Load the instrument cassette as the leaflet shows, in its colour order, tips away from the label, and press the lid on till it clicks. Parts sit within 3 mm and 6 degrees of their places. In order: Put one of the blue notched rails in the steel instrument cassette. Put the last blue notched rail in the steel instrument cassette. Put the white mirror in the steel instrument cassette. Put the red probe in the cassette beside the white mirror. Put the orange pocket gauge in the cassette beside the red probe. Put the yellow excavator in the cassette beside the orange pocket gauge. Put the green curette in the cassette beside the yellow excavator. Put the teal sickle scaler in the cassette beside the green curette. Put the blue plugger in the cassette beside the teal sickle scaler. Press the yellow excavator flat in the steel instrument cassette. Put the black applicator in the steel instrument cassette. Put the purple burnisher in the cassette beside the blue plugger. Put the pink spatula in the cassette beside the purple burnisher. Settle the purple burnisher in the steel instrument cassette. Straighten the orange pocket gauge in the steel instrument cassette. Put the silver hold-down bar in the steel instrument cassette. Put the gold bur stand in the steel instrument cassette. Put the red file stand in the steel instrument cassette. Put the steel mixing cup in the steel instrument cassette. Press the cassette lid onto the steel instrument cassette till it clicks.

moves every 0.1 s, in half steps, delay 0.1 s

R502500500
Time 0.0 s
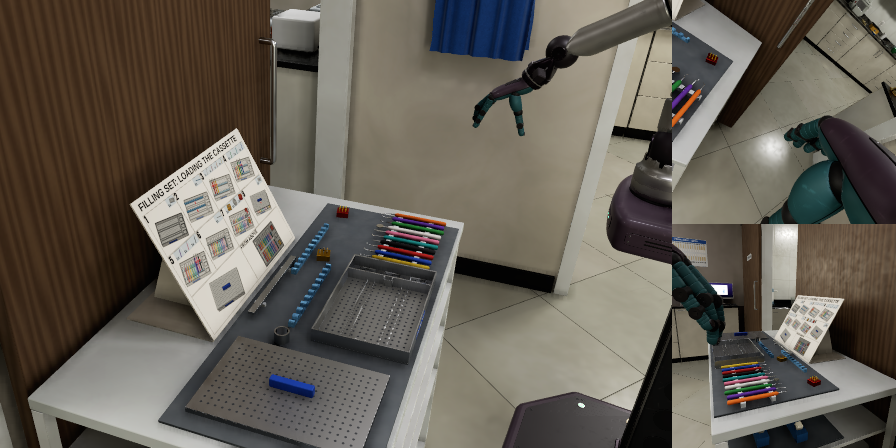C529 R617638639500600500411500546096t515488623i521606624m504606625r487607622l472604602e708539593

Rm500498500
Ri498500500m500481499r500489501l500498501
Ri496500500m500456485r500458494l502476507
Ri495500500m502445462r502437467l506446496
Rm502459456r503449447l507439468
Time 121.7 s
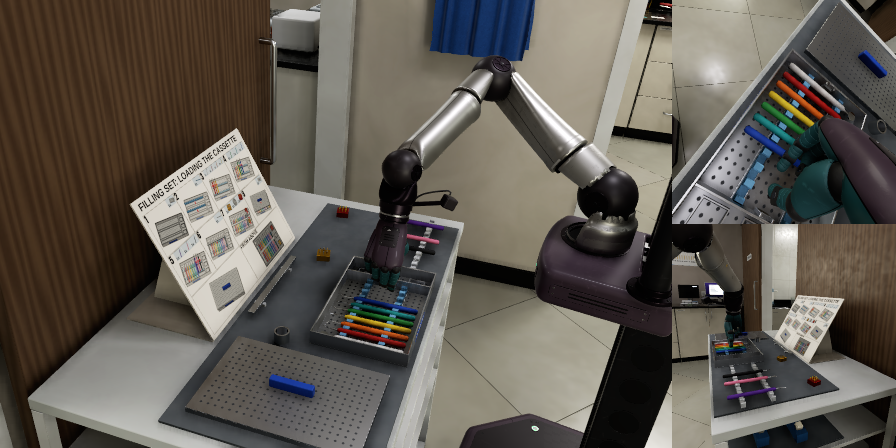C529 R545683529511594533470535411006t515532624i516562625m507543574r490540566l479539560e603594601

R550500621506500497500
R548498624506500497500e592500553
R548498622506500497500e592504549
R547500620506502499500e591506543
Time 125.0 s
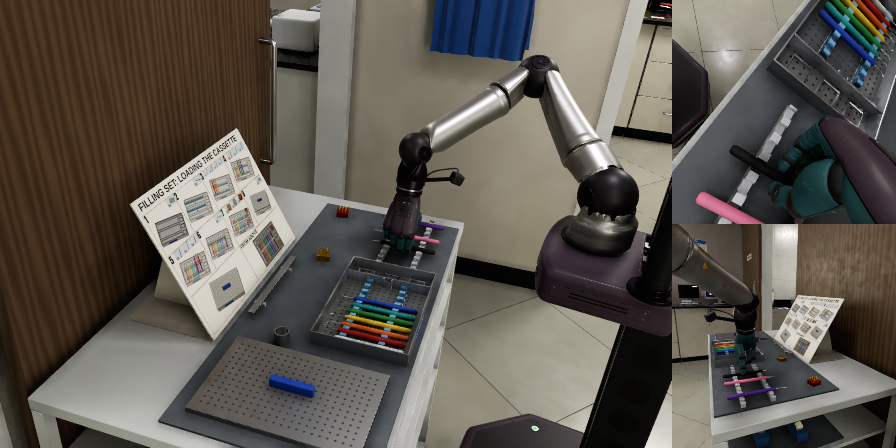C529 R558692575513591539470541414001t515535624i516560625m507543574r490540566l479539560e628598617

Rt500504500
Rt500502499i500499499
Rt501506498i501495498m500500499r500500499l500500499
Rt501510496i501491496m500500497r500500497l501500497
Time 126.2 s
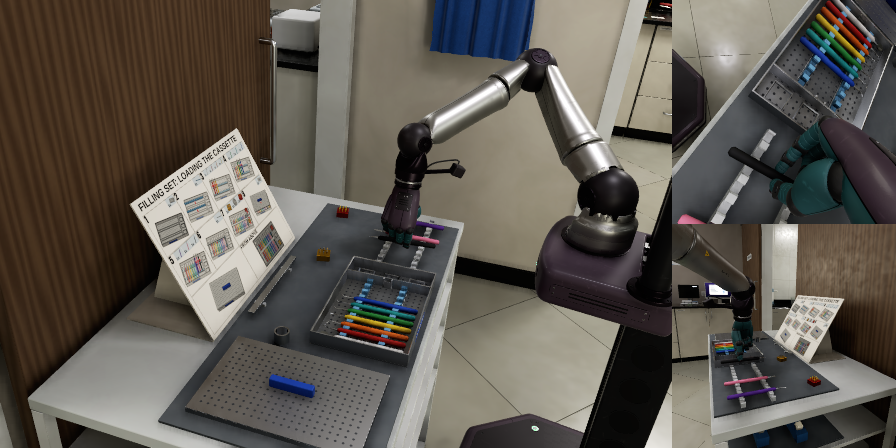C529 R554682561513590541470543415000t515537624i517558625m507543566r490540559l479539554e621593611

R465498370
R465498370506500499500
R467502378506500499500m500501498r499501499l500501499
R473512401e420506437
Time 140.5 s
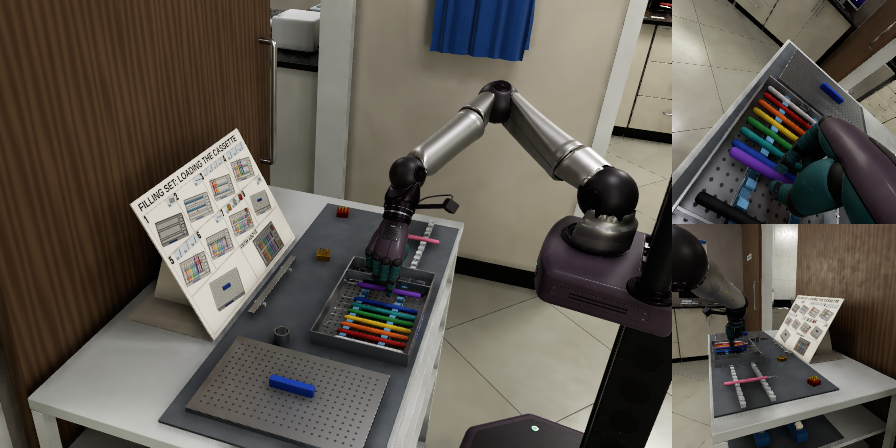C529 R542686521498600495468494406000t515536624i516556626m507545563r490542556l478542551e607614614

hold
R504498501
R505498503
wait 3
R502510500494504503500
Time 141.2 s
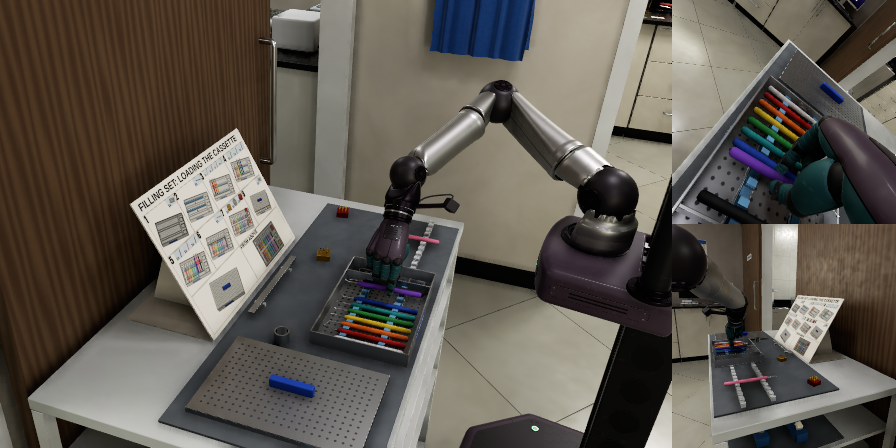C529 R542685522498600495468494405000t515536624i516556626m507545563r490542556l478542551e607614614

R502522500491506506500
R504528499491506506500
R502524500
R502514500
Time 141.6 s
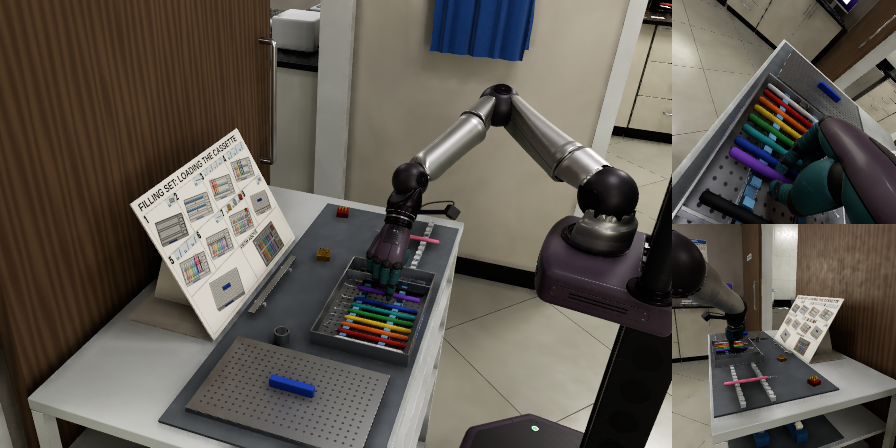C529 R542689522495599490465489407000t515536624i516556626m507545563r490542556l478542551e609617616

hold
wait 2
Rt502509498i502491497r500501500
R504498501498502500500t501503499i501497499
Rt500499500i500501500r500499500
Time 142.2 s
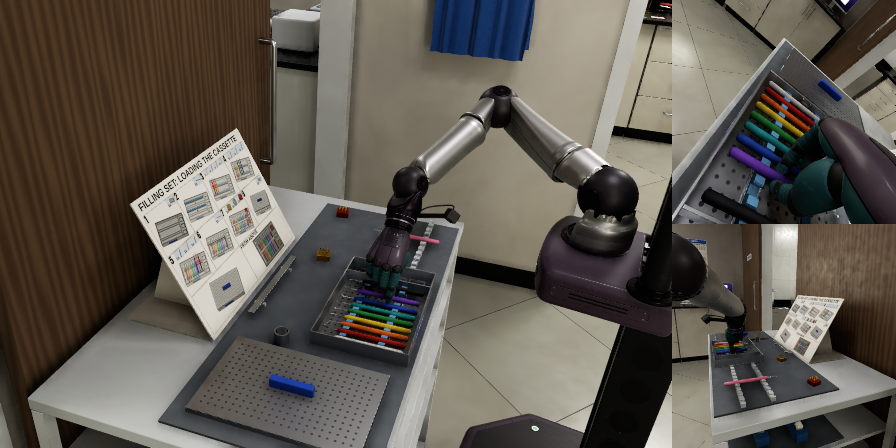C529 R542690522495599490465489407000t515535624i516556626m507545563r490542556l478542551e609617616

R504496501t500497500i499503500r500499500
R502480502i499503500
R505462507502500500500
R514454536t500500499i500502500m500499503r500499502l500499502
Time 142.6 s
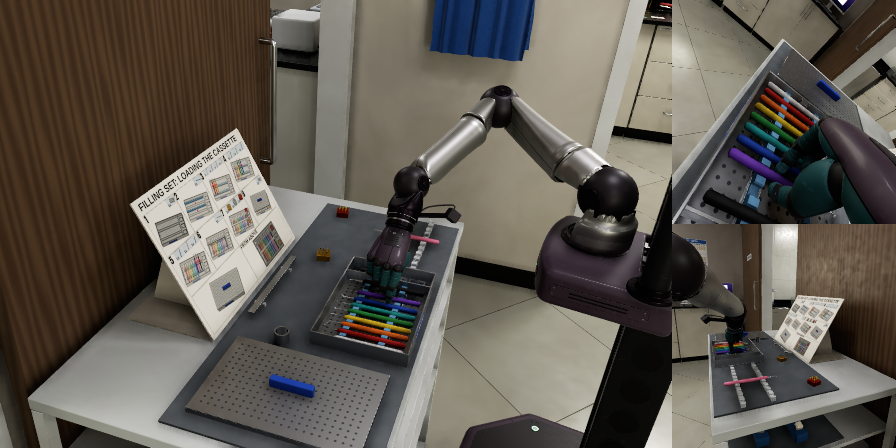C529 R542689522495599490464488407005t515533625i516559626m507545563r490542556l478542551e610616616

R528460570504500499500t500501500m500498504r500499503l501498505
R540474599504498497500m500499507r500499507l500499504e588512541
R546488614506498497500m500500506l501498504e599522544
R547496620506498497500r500500504l500499504
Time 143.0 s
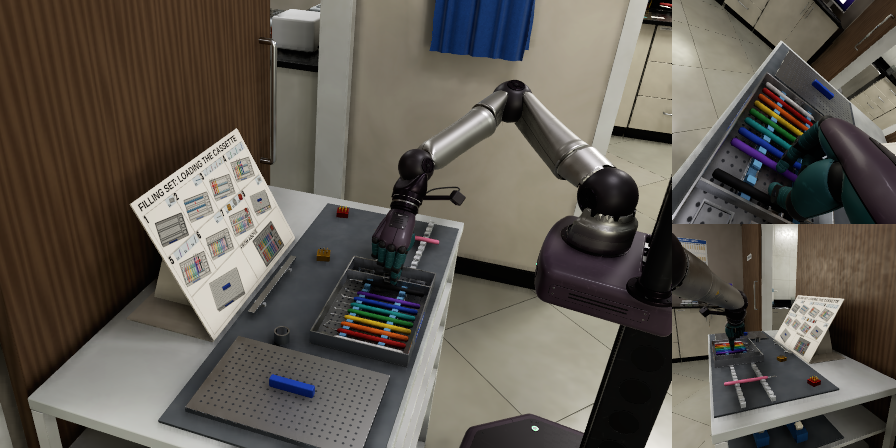C529 R546683534495600492465491407004t515533624i516561626m507543569r490540561l478540555e623616622

R548500622506498497500m500499503r500500502l501499504
R550500621506498497500m500500502r500500502l500500502
R550500621505498495500m499500502r500500502l500500502e592518516
R548498622507498495500l500500501e585516512
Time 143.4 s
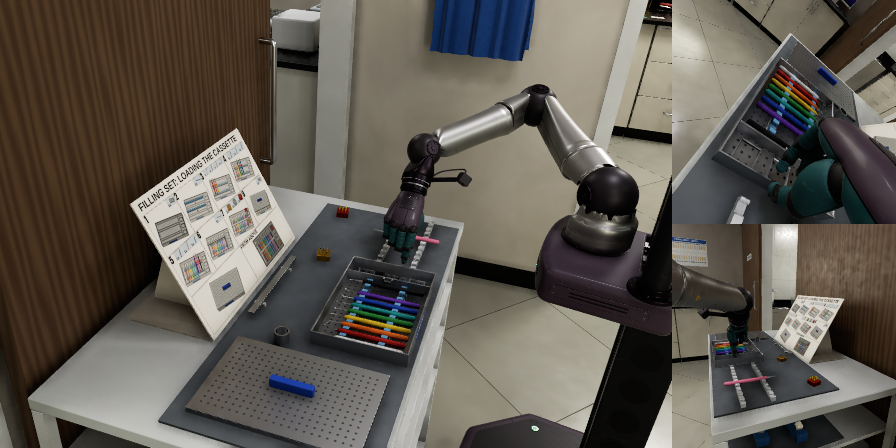C529 R554683555496600495465494406004t515533625i516561626m507543573r490540565l479539559e641619627

R548498622
R547498620508498497500m500500501
R546502612506498497500
R536510589506498497500
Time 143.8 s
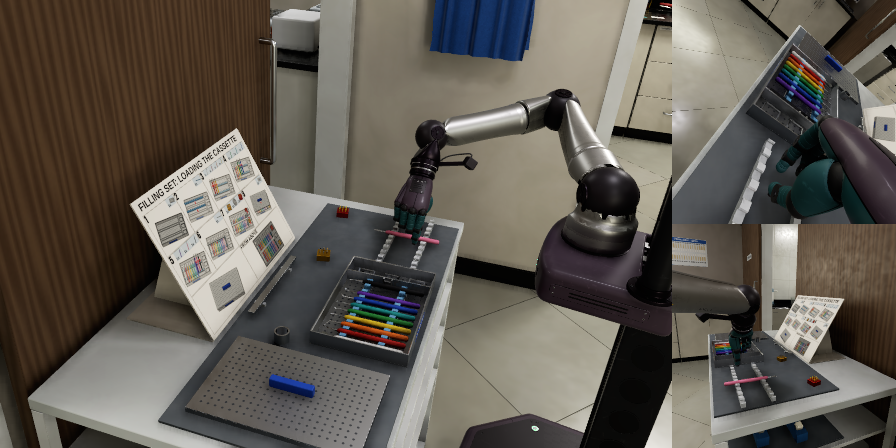C529 R562682576498600498466497406004t515533625i516561626m506543574r490540566l478539560e655622628

R525520561e529516501
R514520532
hold
hold
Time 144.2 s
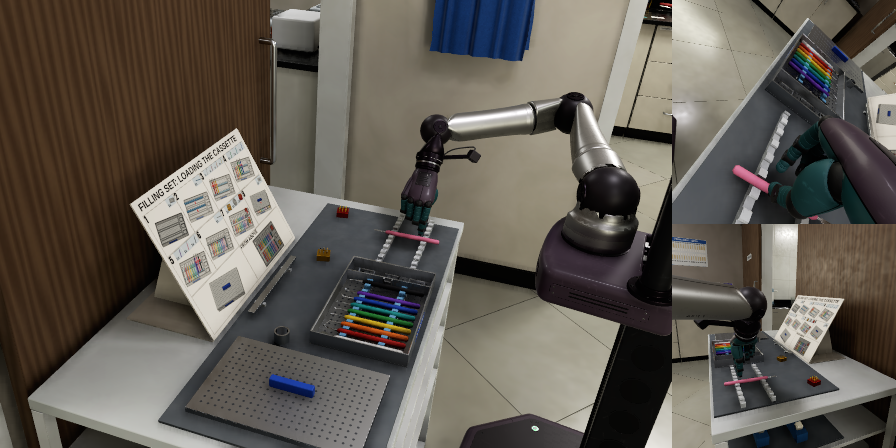C529 R566685586499600499467499406004t515533625i516561626m506543574r490540566l478539560e658624628

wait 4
R500498498
hold
hold
R492506501
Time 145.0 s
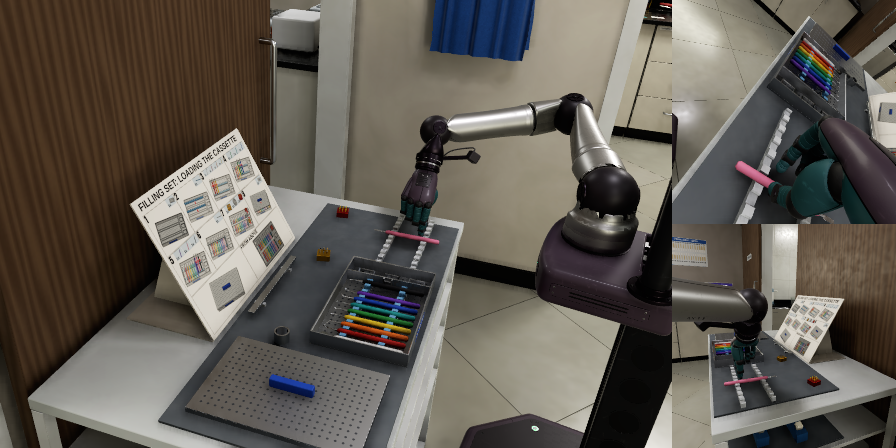C529 R566685586500600500467500406004t515533625i516561626m506543574r490540566l478539560e658624628

R483512505
R477520506
R477522508
R487524504
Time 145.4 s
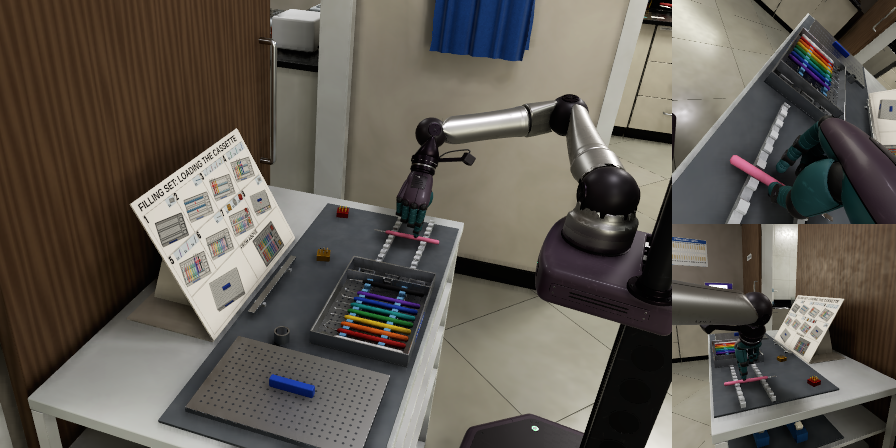C529 R563688588500600500467500406004t515533625i516561626m506543574r490540566l478539560e655625629

R494524501
hold
R500508498
hold
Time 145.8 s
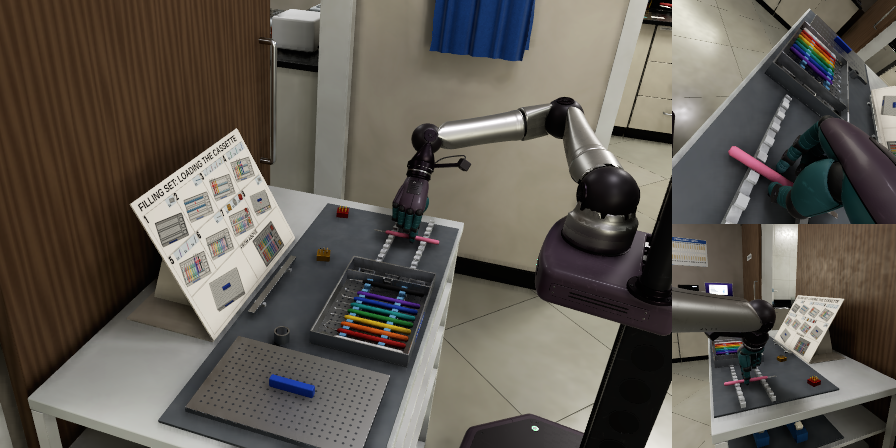C529 R562691588500600500467500406004t515533625i516561626m506543574r490540566l478539560e654627629

hold
hold
R502498500
hold
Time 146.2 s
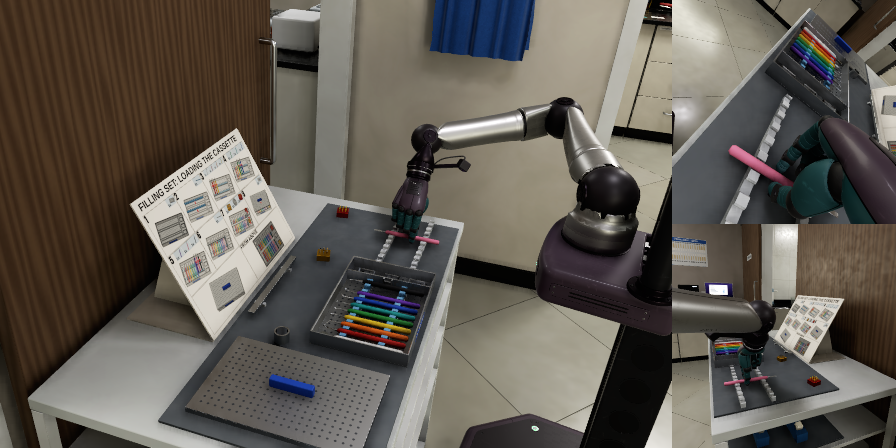C529 R562692588500600500467500406004t515533625i516561626m506543574r490540566l478539560e654627629

hold
hold
Rt500505500i500493500
hold
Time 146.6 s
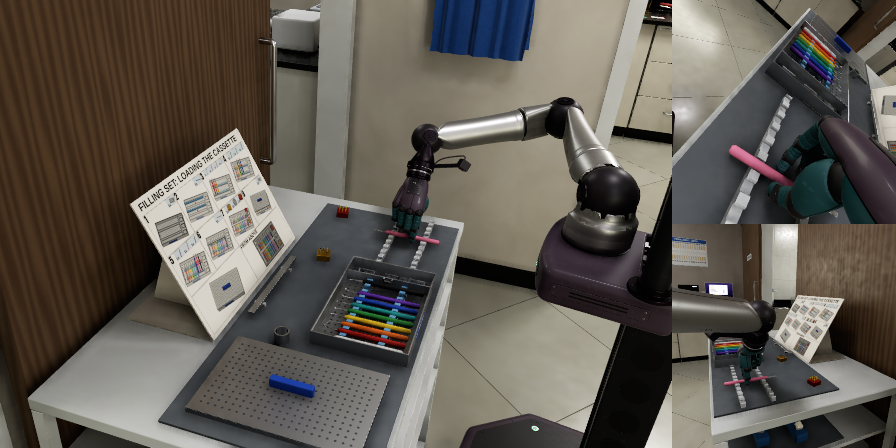C529 R562692588500600500467500406002t515534625i516560626m506543574r490540566l478539560e654627629

Rt500506500i501492500
Rt500504499i501494498
Rt501508497i502490496m500500498r500500499l500500498
Rt501513495i502487494m500500497r500500497l501500497
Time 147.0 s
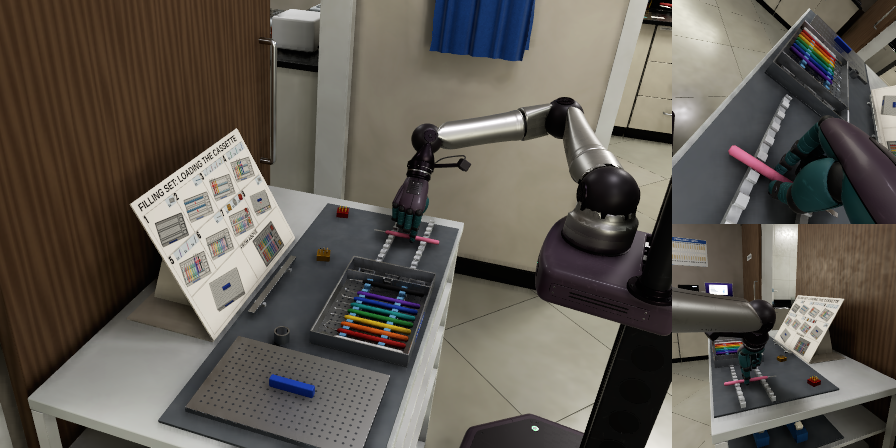C529 R562691588500600500467500406000t515535625i516557626m506543574r490540566l478539559e654627629

R502496498i502487495m500500497
R502480498m500500497r500500497l501501497
R501462494m500500497r500500497
R493448473t502512496m500500497l501500498e489474496
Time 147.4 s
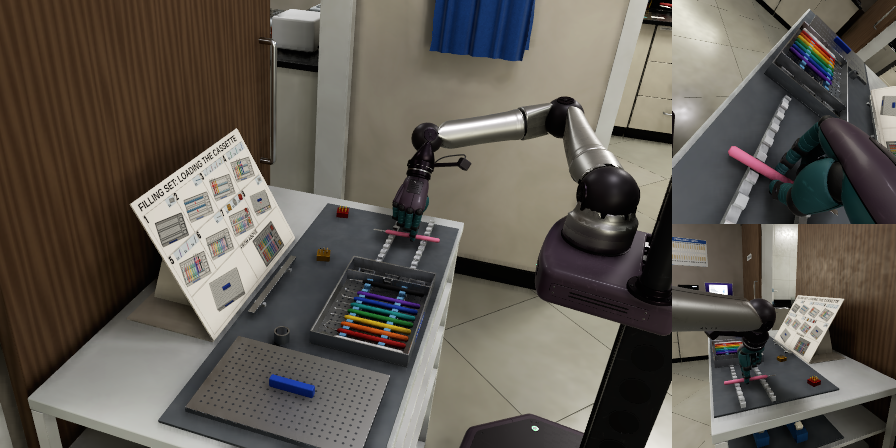C529 R562689588500600500467500406000t515536624i516557626m506544570r490540562l479540555e654625629

R484448446m500500497r500500497l500500498e477474496
R475462415e457476495
R467480394498500500500m500500497r500501497l500500498e442480496
R465494380e430484494
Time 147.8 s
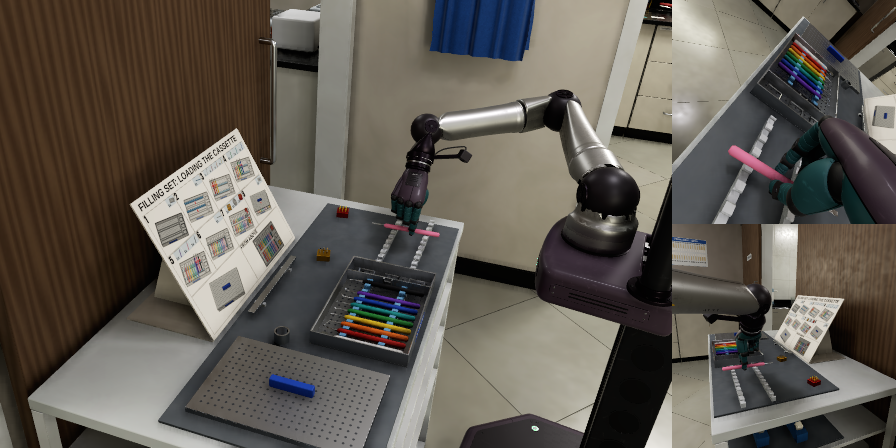C529 R558682576500600500467500406000t515536624i516557626m506544567r491540559l479540553e648621628

R464498376498498502500m500500497l500501498
R464500376498498502500m500500497r499501498
R466498376
R465498378496500503500e410480475
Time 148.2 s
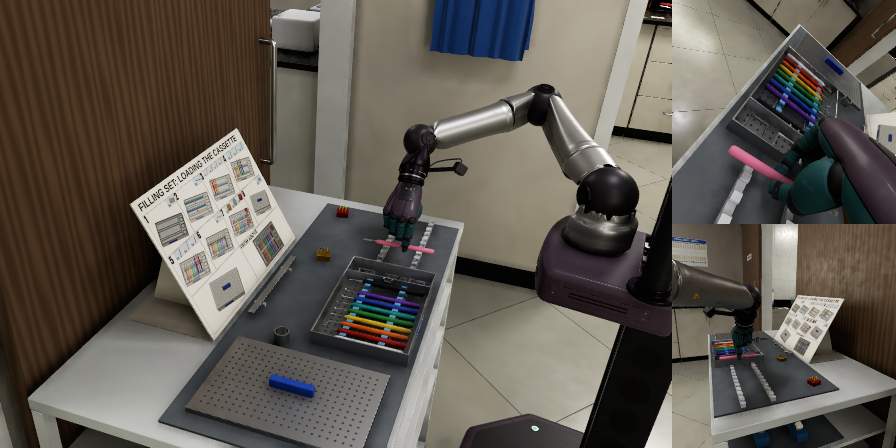C529 R552682555499600499468499405000t515536624i516557626m506544564r490542556l478541551e634617625

R467498378m500501499r500502499l500501499e410484471
R465498382496500503500e407488466
R468500388
R474510411
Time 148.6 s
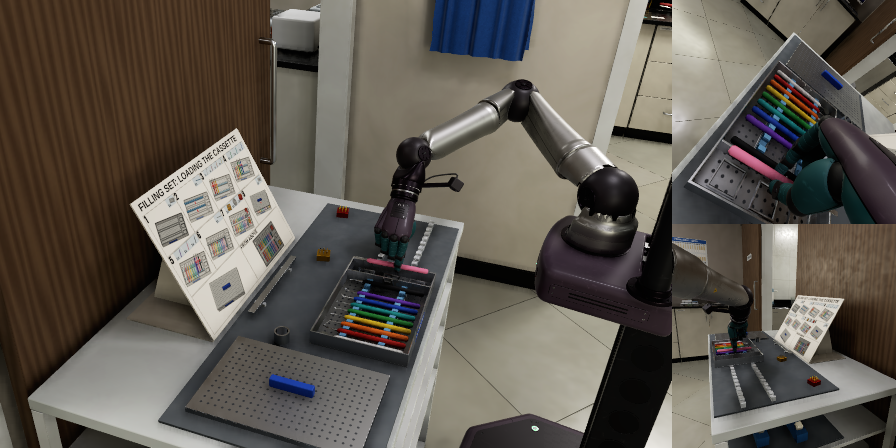C529 R546682535499600497468497405000t515536624i516557626m506545563r490543555l478542550e618614620

R483522438498500502500
R493520469
hold
hold
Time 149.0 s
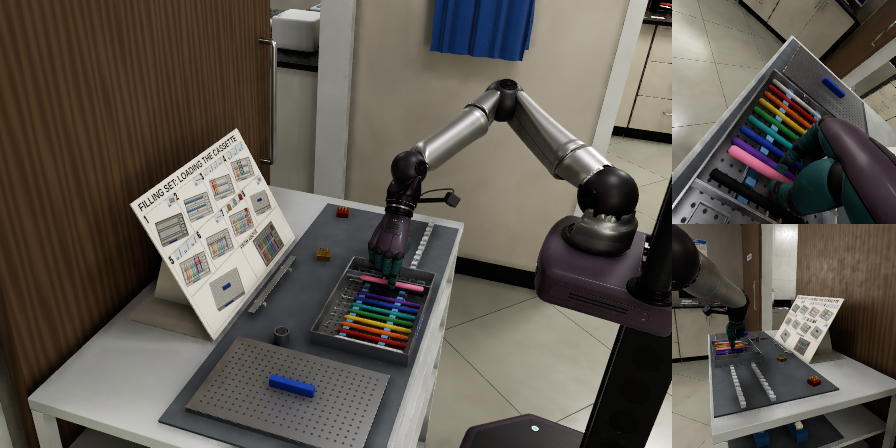C529 R543685527498600497468496405000t515536624i516557626m506545563r490543555l478542550e611613616

hold
hold
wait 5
R502510502500502502500
R502522502500504502500
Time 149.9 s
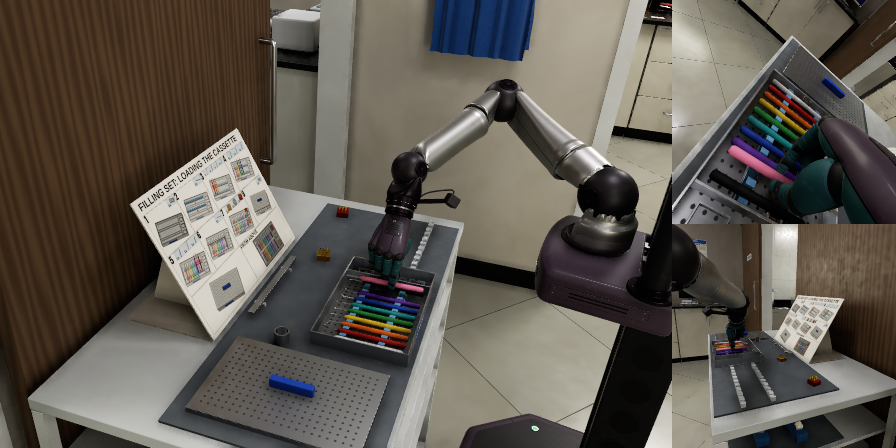C529 R543686527498600497468496405000t515536624i516557626m506545563r490543555l478542550e611613616

R502526500
R502522500
hold
hold
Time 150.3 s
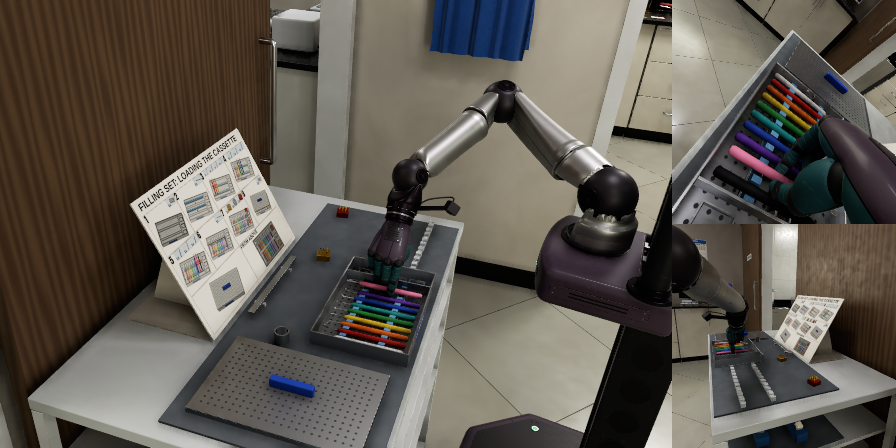C529 R543690527497600497466496406000t515536624i516557626m506545563r490543555l478542550e610614616

R502500500
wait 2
R502500500500500498500t501506498i501494498
R504498499t499500500i500499500
Rt500498500i500502500
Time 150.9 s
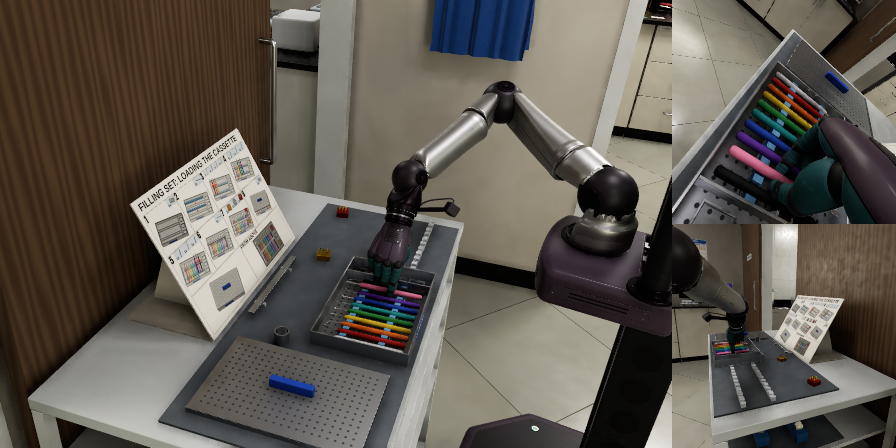C529 R543690527498600497466496406000t515536624i516558626m506545563r490543555l478542550e610615616

R502496500t500496500i499503500
R495484497i500502499
R484470491i500502500
R461464474502498500500i500502500m500500501r500499501l500500501e463494476
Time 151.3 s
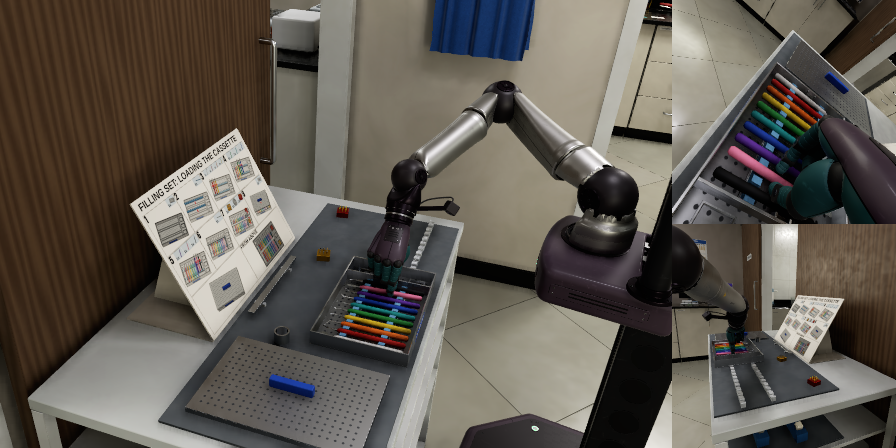C529 R542688526498600497466496406005t515532624i516560626m506545563r490543555l478542550e610614615

R438470460504498497500t501500500i500501500m500499505r500498504l501497503e436500460
R422480451504496497500m500499504l500499504
R420486449504498497500t500501500m500499507r500498506l501498504
R438500460504498499500r500500504l500500505
